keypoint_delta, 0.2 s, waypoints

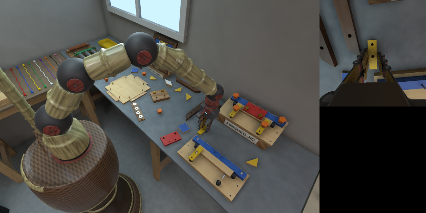R 255 796 606, 1 100 1, 62 0 -78, 23. Base. Camera 820, -1 71 70, 100 1 0

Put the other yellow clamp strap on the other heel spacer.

R502444497508501494489501504 B500501500
